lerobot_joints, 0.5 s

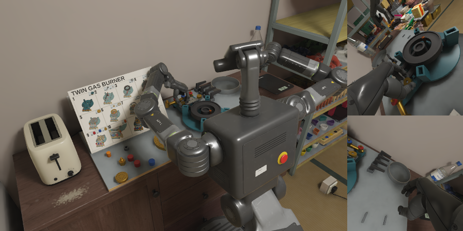R joints 149 91 -117 125 75 -84 48, 422 -410 168, 0 0 -100, 97 -25 0, 33, tips 15 23 124, 24 71 126, 7 71 125, -10 40 66, -21 40 59. L joints 94 2 -72 46 107 -83 -66, 578 -66 80, 0 0 -100, 31 95 0, 9, tips 32 -37 122, 24 -68 126, 5 -54 122, -10 -43 56, -22 -42 51. Torso joints 186. Base. Camera -426 557 847, 71 -40 -59, -53 -85 -5
{"right_j1.pos": 149.4, "right_j2.pos": 90.6, "right_j3.pos": -117.3, "right_j4.pos": 125.0, "right_j5.pos": 74.8, "right_j6.pos": -84.1, "right_j7.pos": 47.8, "right_grip.pos": 35, "right_thumb_x.pos": 14.7, "right_thumb_y.pos": 22.6, "right_thumb_z.pos": 124.2, "right_index_x.pos": 24.2, "right_index_y.pos": 71.1, "right_index_z.pos": 125.7, "right_middle_x.pos": 6.5, "right_middle_y.pos": 70.6, "right_middle_z.pos": 125.3, "right_ring_x.pos": -10.0, "right_ring_y.pos": 40.5, "right_ring_z.pos": 65.8, "right_little_x.pos": -21.2, "right_little_y.pos": 39.6, "right_little_z.pos": 59.0, "left_j1.pos": 94.1, "left_j2.pos": 2.0, "left_j3.pos": -71.9, "left_j4.pos": 45.6, "left_j5.pos": 107.4, "left_j6.pos": -83.2, "left_j7.pos": -65.9, "left_grip.pos": 9, "left_thumb_x.pos": 32.2, "left_thumb_y.pos": -37.3, "left_thumb_z.pos": 121.8, "left_index_x.pos": 24.0, "left_index_y.pos": -68.4, "left_index_z.pos": 125.6, "left_middle_x.pos": 4.5, "left_middle_y.pos": -53.5, "left_middle_z.pos": 121.8, "left_ring_x.pos": -10.1, "left_ring_y.pos": -42.6, "left_ring_z.pos": 55.9, "left_little_x.pos": -21.9, "left_little_y.pos": -42.0, "left_little_z.pos": 50.5, "t1.pos": 185.9, "forward.pos": 0.0, "left.pos": 0.0, "turn_left.pos": 0.0}

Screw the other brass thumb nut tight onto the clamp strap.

{"right_j1.pos": 149.5, "right_j2.pos": 90.7, "right_j3.pos": -117.3, "right_j4.pos": 125.2, "right_j5.pos": 74.8, "right_j6.pos": -84.2, "right_j7.pos": 47.9, "right_grip.pos": 34, "right_thumb_x.pos": 14.1, "right_thumb_y.pos": 22.5, "right_thumb_z.pos": 124.0, "right_index_x.pos": 24.2, "right_index_y.pos": 71.0, "right_index_z.pos": 125.7, "right_middle_x.pos": 6.9, "right_middle_y.pos": 71.1, "right_middle_z.pos": 125.3, "right_ring_x.pos": -10.0, "right_ring_y.pos": 40.6, "right_ring_z.pos": 65.4, "right_little_x.pos": -21.7, "right_little_y.pos": 39.5, "right_little_z.pos": 58.4, "left_j1.pos": 94.3, "left_j2.pos": 1.3, "left_j3.pos": -71.8, "left_j4.pos": 45.1, "left_j5.pos": 108.0, "left_j6.pos": -85.1, "left_j7.pos": -67.5, "left_grip.pos": 15, "left_thumb_x.pos": 32.0, "left_thumb_y.pos": -34.3, "left_thumb_z.pos": 121.8, "left_index_x.pos": 23.9, "left_index_y.pos": -71.6, "left_index_z.pos": 125.7, "left_middle_x.pos": 4.4, "left_middle_y.pos": -56.4, "left_middle_z.pos": 122.2, "left_ring_x.pos": -10.0, "left_ring_y.pos": -42.6, "left_ring_z.pos": 55.9, "left_little_x.pos": -21.4, "left_little_y.pos": -41.6, "left_little_z.pos": 50.7, "t1.pos": 186.0, "forward.pos": -0.1, "left.pos": 0.1, "turn_left.pos": 0.0}
